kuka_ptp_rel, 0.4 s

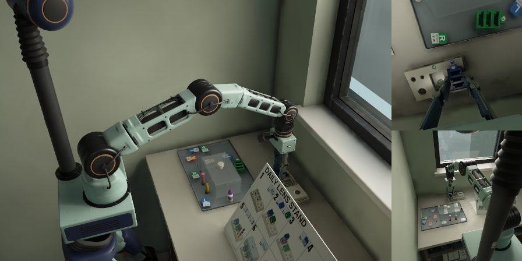R joints -8 69 0 51 0 60 6, 691 96 50, 0 0 -100, -4 100 0, 37. Torso joints 386. Base. Camera 63 -978 1110, 22 79 -58, 96 -29 -4

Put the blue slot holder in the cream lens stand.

PTP_REL {A1 0.17, A2 0.06, A3 0.11, A4 -0.09, A5 0.22, A6 0.00, A7 0.10}
GRIP(51.9)
